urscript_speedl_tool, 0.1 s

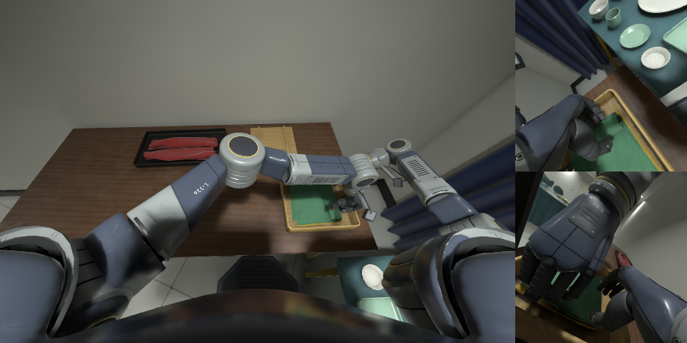R 288 598 330, -35 93 -6, -93 -36 -4, 37, tips 15 21 124, 21 73 126, 4 73 125, -12 73 122, -27 75 109. L 293 598 223, -33 94 0, -94 -33 -4, 36, tips 15 -21 124, 21 -72 125, 4 -73 125, -12 -73 122, -28 -75 109. Base. Head 0 57. Camera 672, 0 84 54, 100 0 0

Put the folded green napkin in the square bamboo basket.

speedl(in_tool([0.002, -0.011, -0.026, 0.14, 0.01, 0.01]), a=5) # right
rq_move(156) # right
set_thumb([0.000, 0.000, 0.000]) # right
set_index([0.000, 0.000, 0.000]) # right
set_middle([0.000, 0.000, 0.000]) # right
set_ring([0.000, 0.000, 0.000]) # right
set_little([0.000, 0.000, 0.000]) # right
speedl(in_tool([-0.002, -0.010, -0.024, 0.14, 0.02, 0.01]), a=5) # left
rq_move(158) # left
set_thumb([0.000, 0.000, 0.000]) # left
set_index([0.000, 0.000, 0.000]) # left
set_middle([0.000, 0.000, 0.000]) # left
set_ring([0.000, 0.000, 0.000]) # left
set_little([0.000, 0.000, 0.000]) # left
set_base([0.000, 0.000, 0.00])
set_head([0.00, 0.00])
